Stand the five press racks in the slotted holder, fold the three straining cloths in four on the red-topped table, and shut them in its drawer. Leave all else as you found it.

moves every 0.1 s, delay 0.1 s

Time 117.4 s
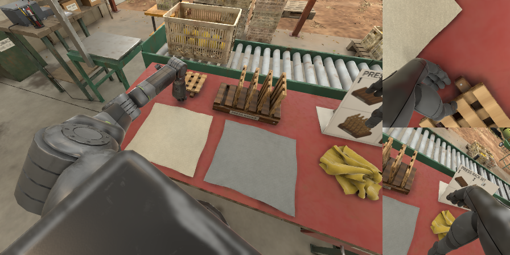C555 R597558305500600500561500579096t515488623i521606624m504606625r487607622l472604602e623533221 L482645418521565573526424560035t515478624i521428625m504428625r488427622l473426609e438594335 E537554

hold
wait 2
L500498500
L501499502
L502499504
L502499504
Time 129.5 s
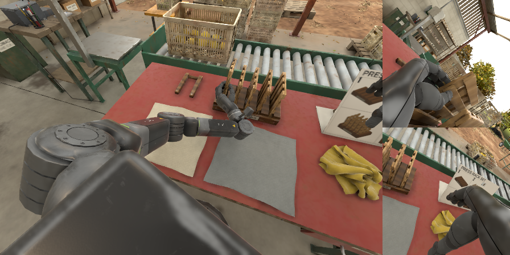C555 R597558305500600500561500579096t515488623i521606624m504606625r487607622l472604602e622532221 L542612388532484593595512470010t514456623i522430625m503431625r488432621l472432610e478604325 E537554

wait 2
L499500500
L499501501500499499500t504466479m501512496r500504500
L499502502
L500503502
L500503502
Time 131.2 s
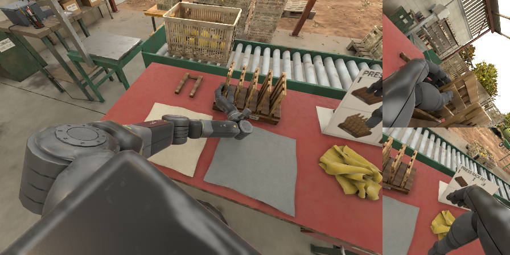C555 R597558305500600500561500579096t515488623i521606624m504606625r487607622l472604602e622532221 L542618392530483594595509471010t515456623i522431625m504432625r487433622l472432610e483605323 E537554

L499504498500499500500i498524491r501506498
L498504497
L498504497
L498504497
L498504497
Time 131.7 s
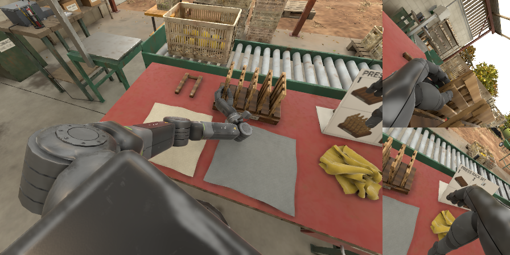C555 R597558305500600500561500579096t515488623i521606624m504606625r487607622l472604602e622533221 L542621391529483594595509472010t515456623i521431625m504432625r488433622l472432609e484606321 E537554

L498504497
L498504496
L498503496
L498503496
L498503497
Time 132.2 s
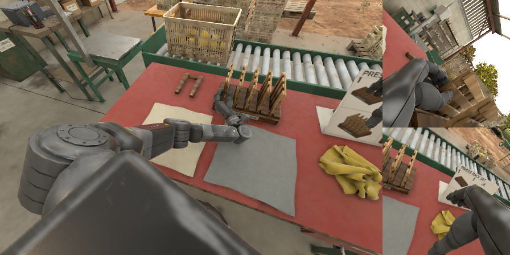C555 R597558305500600500561500579096t515488623i521606624m504606625r487607622l472604602e622533221 L541623389529483594595509472010t515456623i521431625m504432625r488433622l472432609e484607320 E537554

L499504499
L499505500
L499506499
L499506499
L499499500500500500500
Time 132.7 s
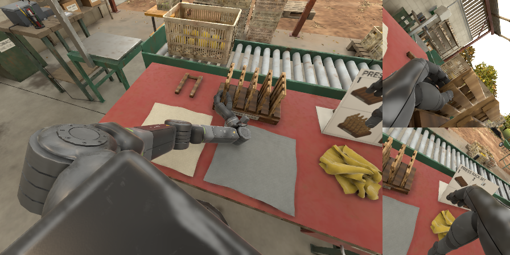C555 R597558305500600500561500579096t515488623i521606624m504606625r487607622l472604602e622533222 L541624389529482594595509472010t516456623i521431625m504432625r488433622l472432609e485607320 E537554

L499499500499500500500
L499499500
hold
hold
hold
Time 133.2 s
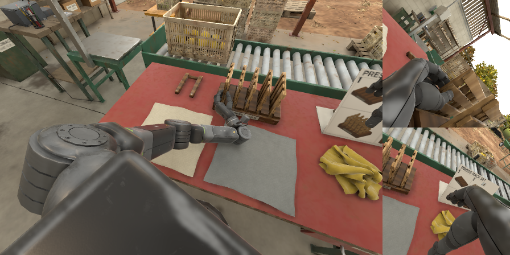C555 R597558305500600500561500579096t515488623i521606624m504606625r487607622l472604602e622533221 L541624389529483594595510472009t516456623i521431625m504432625r488433621l472432610e484607319 E537554

L499499499499500499500t501471483i500520493m501509497r500504499
Lt500487495i500509498m500504499r500502500
Lt500501500i500499500m500499500r500499500
Lt500501500r500499500l500499500
Lt500501500i500498500m500498500r500498500l500497500
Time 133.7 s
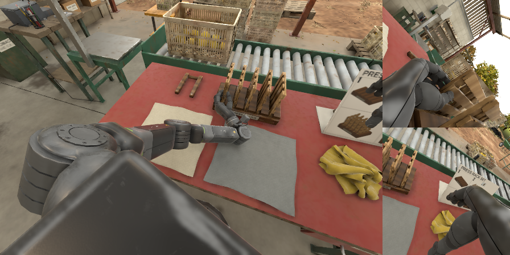C555 R597558305500600500561500579096t515488623i521606624m504606625r487607622l472604602e622532221 L541624388529483594596509472013t516458624i521430625m504431625r488432622l472432609e484607319 E537554

L499499499t500501500i500498500m500498500r500498500l500496500
Lt500504500i500496500m500496500r500495500l500495500
Lt499518500i500490500m500491500r500491500l500492500
Lt499519500i500492500m500493500r500494500l500495500
Li500496500m500497500r500498500l500498500
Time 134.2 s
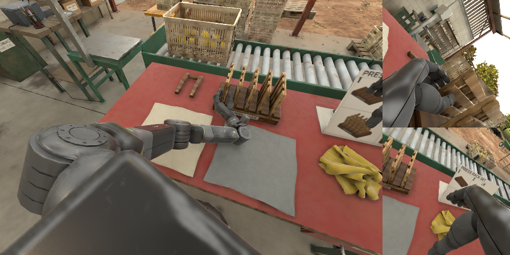C555 R597558305500600500561500579096t515488623i521606624m504606625r487607622l472604602e622532221 L541624388529483594596509472030t516468624i521422625m504424625r488425622l472424610e484607319 E537554

Lt500507500i500501500m500502500r500502500
Li500503500m500504500
Li500504500m500504500
Li500504500
Lt500501500i500504500
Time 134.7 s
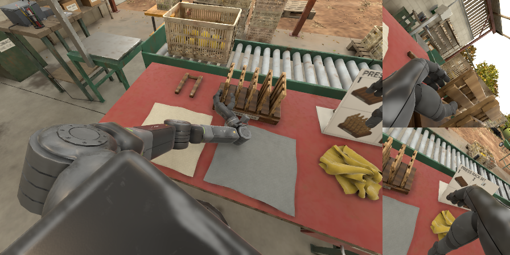C555 R597558305500600500561500579096t515488623i521606624m504606625r487607622l472604602e622532221 L541624388529483594596509472039t515479624i521423625m504426625r488426622l473424610e484607319 E537554

hold
L497499496
L494497486
L489494476499501499500
L484489469497501497500
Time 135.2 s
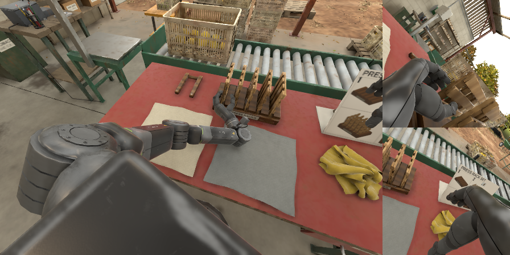C555 R597558305500600500561500579096t515488623i521606624m504606625r487607622l472604602e622532221 L540624385530484594595508471038t515480624i521426625m504427625r488426622l473424610e482608319 E537554

L479483468494501493500
L476478473490502490500
L474474481488503487500
L472469487487503486500e464502503
L472470493489503485500e467503500
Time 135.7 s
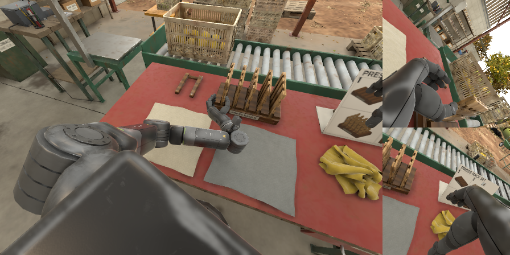C555 R597558305500600500561500579096t515488623i521606624m504606625r487607622l472604602e622533221 L529614372532494595594489468038t515480624i521426625m504427625r488426622l473424610e465611323 E537554

L477478501493503484500
L485487507497503483500t500505500i500495500m500495500r500495500l500495500
L493494508499501482500
L497496506500499481500
L498495503500498480500
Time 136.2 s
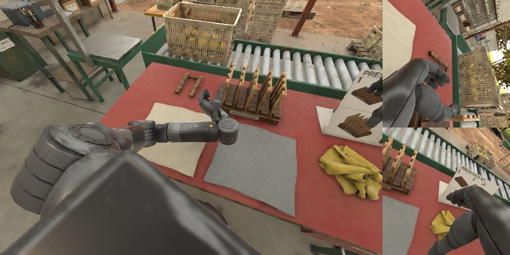C555 R597558305500600500561500579096t515488623i521606624m504606625r487607622l472604602e622532221 L521606373534494594585459466046t515484624i521422625m504422625r488422622l473420610e453611323 E537554

L498493501500497481500
L497492499500497481500
L497492499500497481500
L497492499500497480500
L497493499500496481500
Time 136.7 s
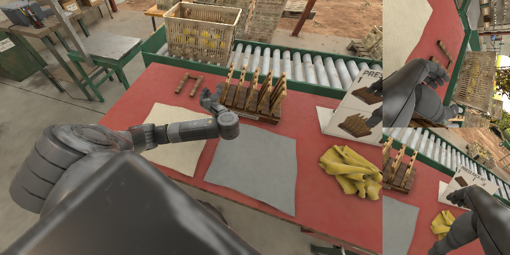C555 R597558305500600500561500579096t515488623i521606624m504606625r487607622l472604602e622532221 L520603374525484595567432470048t515485624i521421625m504422625r488421622l473419610e454613320 E537554

L497493499499496481500
L497493498499496481500
L497493498499496481500
L497495498499496481500
L498497500499495481500
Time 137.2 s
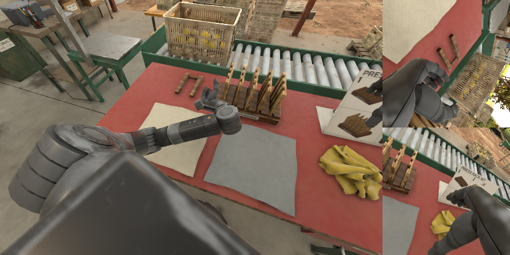C555 R597558305500600500561500579096t515488623i521606624m504606625r487607622l472604602e622532221 L518599374512479597542413476048t515485624i521421625m504422625r488421622l473419610e456616317 E537554

L498499502499495481500
L499499503498495482500
L499500503498494482500
L499500502498494481500
L500500501498494481500
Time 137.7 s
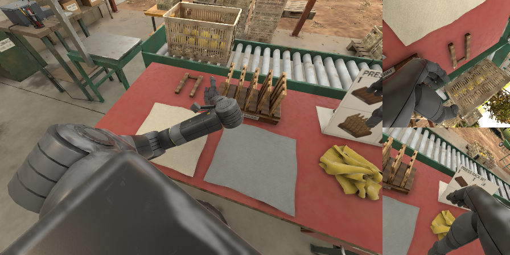C555 R597558305500600500561500579096t515488623i521606624m504606625r487607622l472604602e622532221 L517600375495481598514403481048t515485624i521421625m504422625r488421622l473419610e459618313 E537554

L500500501498494482500
L500500501498494482500
L499501501497493482500
L500500500497493482500
L501500500497493482500
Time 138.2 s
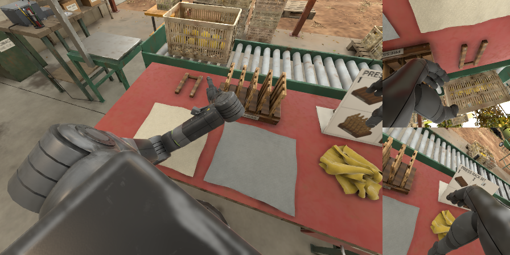C555 R597558305500600500561500579096t515488623i521606624m504606625r487607622l472604602e622532221 L516601376479489597483402486048t515485624i521421625m504422625r488421622l473419610e464620309 E537554

L501500500497493482500
L501501499497492483500
L501501499497492483500
L502500499496492483500
L502500499496492483500
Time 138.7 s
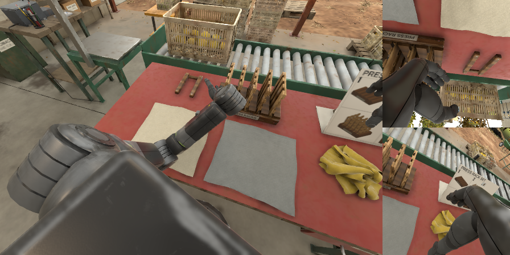C555 R597558305500600500561500579096t515488623i521606624m504606625r487607622l472604602e622532221 L517602376465504593456411487048t515485624i521421625m504422625r488421622l473419610e470622305 E537554

L502500498496492483500e510499497
L503500497496491483500e506498500
L503499497496491483500
L503500497495491483500e506497502
L503500497495491483500e505497504
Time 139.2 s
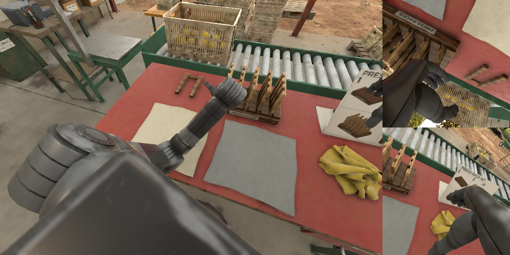C555 R597558305500600500561500579096t515488623i521606624m504606625r487607622l472604602e622533221 L519604375455523586433427485048t515485624i521421625m504422625r488421622l473419610e475621303 E537554

L504499497495491484500
L504499496495491484500e507497502
L504499495494490484500e503496506
L504498496494490484500e502495508
L505498496494490484500e503496506
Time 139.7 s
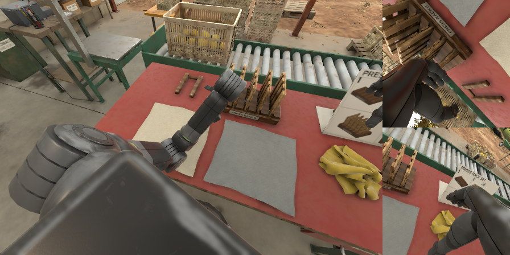C555 R597558305500600500561500579096t515488623i521606624m504606625r487607622l472604602e622533221 L521604372451545575418447478048t515485624i521421625m504422625r488421622l473419610e478620305 E537554

L505497495494490484500e503496506
L505497494494490485500e503496506
L505496495494490485500e503495506
L506497495493490485500e503495506
L507498496493489485500e503495506
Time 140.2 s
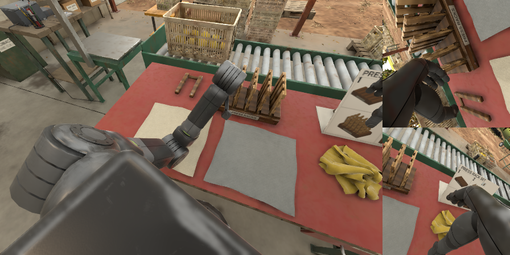C555 R597558305500600500561500579096t515488623i521606624m504606625r487607622l472604602e622533221 L524604370454566560411468468048t515485624i521421625m504422625r488421622l473419610e480618308 E537554

L508499497492489486500e503496506
L508498498493489486500e503495506
L508497498492489486500e502496505
L507497497492489486500e502496505
L507497497492489486500e502496505
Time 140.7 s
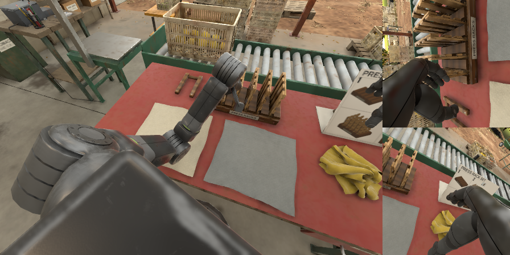C555 R597558305500600500561500579096t515488623i521606624m504606625r487607622l472604602e622533221 L529604368463583541413485453048t515485624i521421625m504422625r488421622l473419610e481615311 E537554

L508497497492489486500e502496505
L509496497491489486500e502496505
L508495497491489487500e502496505
L508494497491488487500e502496505
L508494497491488487500e502496505
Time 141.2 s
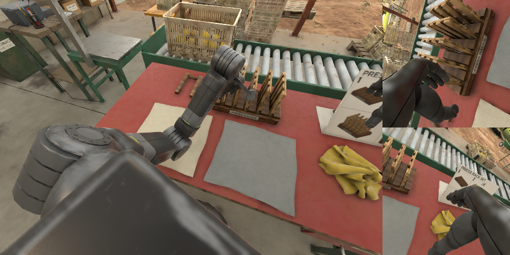C555 R597558305500600500561500579096t515488623i521606624m504606625r487607622l472604602e622533221 L534603365478595521422496438048t515485624i521421625m504422625r488421622l473419610e482613313 E537554

L508494496490488487500e502496505
L508493496490488488500e502495505
L508493497491489489500e502495504
L506495499493492491500e501497503
L504498499495495494500e501499502
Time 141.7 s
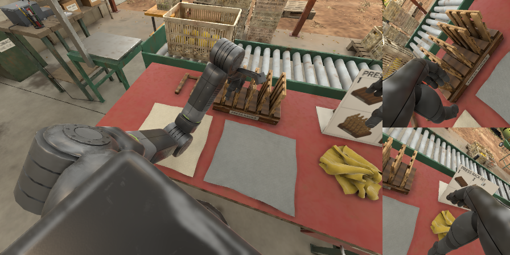C555 R597558305500600500561500579096t515488623i521606624m504606625r487607622l472604602e622533221 L540601363497600502436500424048t515485624i521421625m504422625r488421622l473419610e483611316 E537554

L502498499497497497500e501499501
hold
hold
hold
B499502501
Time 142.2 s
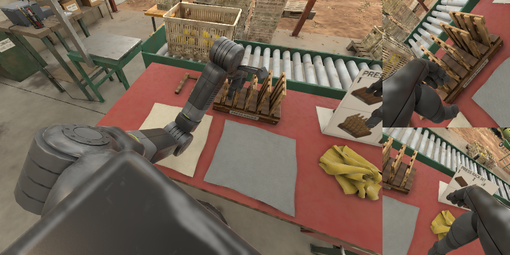C555 R597558305500600500561500579096t515488623i521606624m504606625r487607622l472604602e622533221 L541600363501600498438499421048t515485624i521421625m504422625r488421622l473419610e483610316 E537554

B496509507
L498499500 B490520517
B484532527
B479542535
B475549542
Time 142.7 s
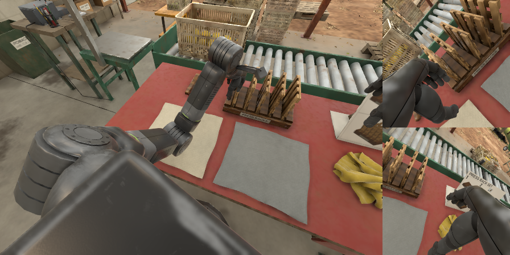C555 R595558306499600500561500579096t515488623i521606624m504606625r487607622l472604602e622532220 L539600363500600499438499421048t515485624i521421625m504422625r488421622l473419610e484610316 E537554

B472554545
B471556547
B472554546
B473551544
B476545539
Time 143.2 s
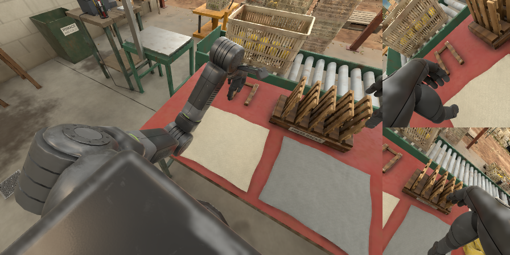C555 R597558305500600500561500579096t515488623i521606624m504606625r487607622l472604602e626532218 L541600363501600498438499421048t515485624i521421625m504422625r488421622l473419610e488610315 E537554

B481537532
B486527523
L503499498 B492516513
hold
hold
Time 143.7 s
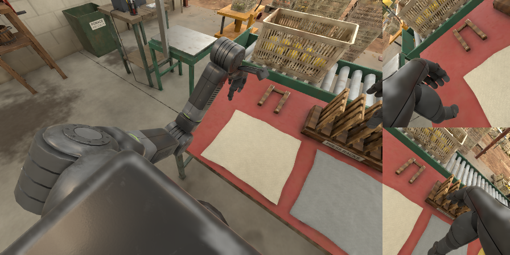C555 R598558305500600500561500579096t515488623i521606624m504606625r487607622l472604602e625533220 L542600363501600498438499421048t515485624i521421625m504422625r488421622l473419610e486610316 E537554

hold
hold
hold
hold
hold
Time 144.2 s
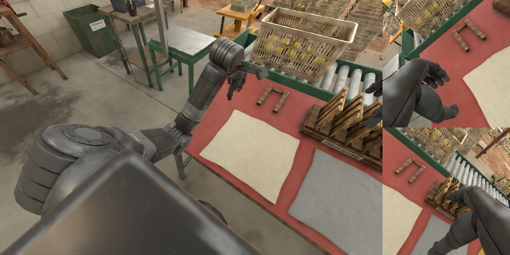C555 R597558305500600500561500579096t515488623i521606624m504606625r487607622l472604602e622533221 L540600363500600499438499421048t515485624i521421625m504422625r488421622l473419610e483610316 E537554

hold
hold
E494501
E473503
E441505
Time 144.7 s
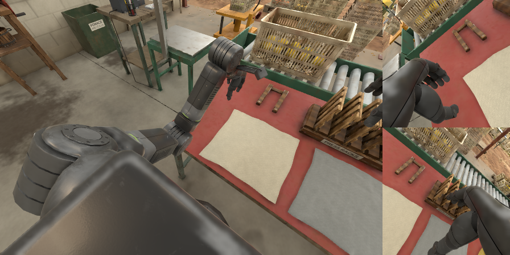C555 R596558307500600500560500580096t515488623i521606624m504606625r487607622l472604602e622533223 L539600364500600498439499420048t515485624i521421625m504422625r488421622l473419610e482610316 E536554

E410507
E390508
E389509
E409507
E443505
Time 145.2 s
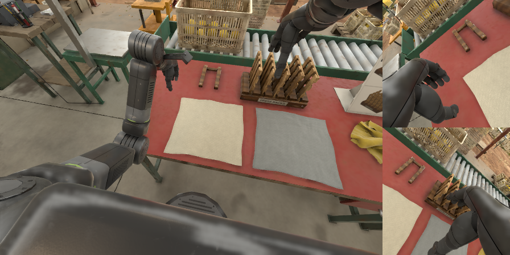C557 R549557345500600500515500599096t515488623i521606624m504606625r487607622l472604602e612532283 L472600368501600499484499401048t515485624i521421625m504422625r488421622l473419610e444610299 E508557

hold
hold
hold
hold
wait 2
R499507503t500502501i500498501m500497500r500497500l500498501 L500503503
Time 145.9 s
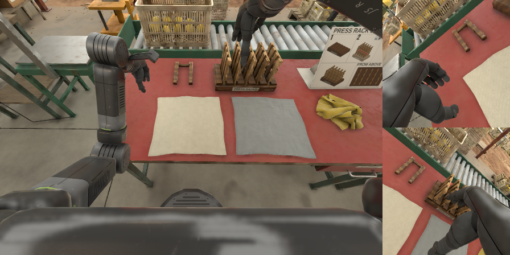C558 R532557351500600500500500600096t515488623i521606624m504606625r487607622l472604602e603532299 L453599363501600499498499400048t515485624i521421625m504422625r488421622l473419610e435609291 E500557

R499516508t500508501i500492501m500492500r500492500l500494503 L501507507e493500500
R499528513t500511501i500489501m500488500r500488500l500492504 L502513512e487499499
R500536517t500512500i500487500m500488500r500488500 L503516515e485498499
R500541519t500512500i500489500m500488500r500488500l500495502 L503519516501499500500e485497499
R500541519t500513500i500489500m500488500r500488500l501493503 L503519515e485497500
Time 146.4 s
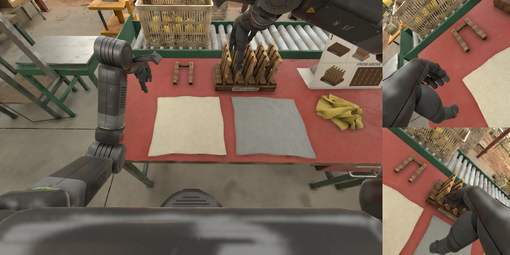C558 R532567356500600500500500600080t515499624i521594625m504595625r488595622l472597606e603537301 L453604368501600499499499400048t515485624i521421625m504422625r488421622l473419610e432609291 E500557

R499541518500499500500t500513500i500488500m500488500r500488500l501489503 L503519514e487497500
R500542517t500506500i500498500m500499500r500495500 L503520513500499500500e494499500
R500541517t501520498i500491499m500496499r500495500l500491500 L502521512e499501499
R500541516501500500500t500502500i500497500m500496500l500498500 L502521511e497500499
R499541516t500510499i500492500m500494500l500497500 L502521510e492498500
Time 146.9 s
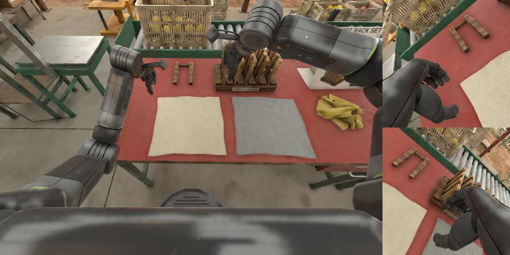C558 R532589366500600499499501600052t515516624i521581625m504583625r488581622l473584609e602547303 L455615375501600499500499400048t515485624i521421625m504422625r488421622l473419610e427608291 E500557

R499542515t499493501i500501501m500498501 L501520510501499501500e495499499
R499541515i500502500l500498500 L501520508e500502498
R500542515i500503500 L502521507
R500542514500499500500 L502522506
R500542514 L501522506
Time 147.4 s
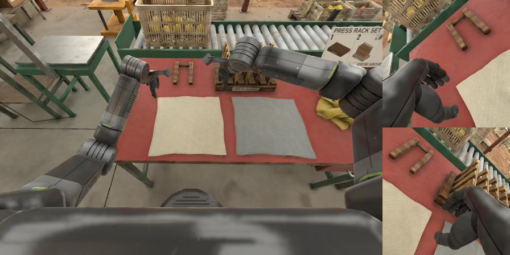C558 R532611375500600500499500600047t515516625i521578626m504579626r488579622l473581609e598558305 L456626381500600499501499400048t515485624i521421625m504422625r488421622l473419610e426608290 E500557

R500542514 L500522505501499500500
R499542513 L500522504
R500542512 L501523503
R500541511 L501523502e498501498
R500534508 L500519501e494498500
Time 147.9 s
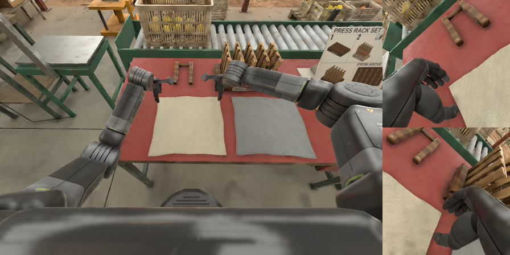C558 R532634382500600499498501600048t514516625i521578626m504579626r488579622l473581609e591568306 L457639384500600500502500400048t515485624i521421625m504422625r488421622l473419610e428610289 E500557

R500525506 L499513501e493497501
R499512503 L500506500
hold
hold
hold
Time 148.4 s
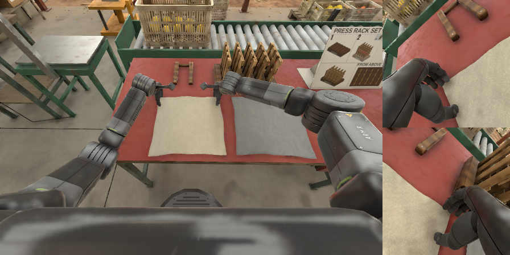C558 R532645385500600499498501600048t514516625i521578626m504579626r488579622l473581609e587574307 L457645384500600500502500400048t515485624i521421625m504422625r488421622l473419610e426610288 E500557

hold
hold
hold
R500497499
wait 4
R500500499 L499500499
R500501499 L499501499
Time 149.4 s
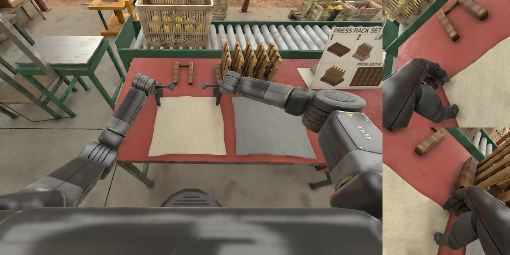C558 R532645385500600500498500600048t514516625i521578626m504579626r488579622l473581609e587574307 L457645384500600500502500400048t515485624i521421625m504422625r488421622l473419610e426610288 E500557

R500502499 L499502499
R499502499 L500502499
R499503498 L500502499
R500502498 L500502499
R500502499 L500502499
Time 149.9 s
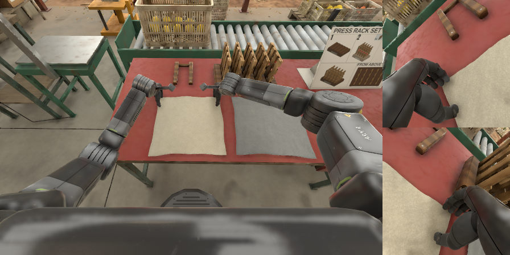C558 R532646385500600500498500600048t514516625i521578626m504579626r488579622l473581609e586574307 L457647384500600500502500400048t515485624i521421625m504422625r488421622l473419610e426610288 E500557

R500502499 L500502499
R500502499 L500502499
R500502499 L500502499
R500502499 L500502499
R500502499 L500502499
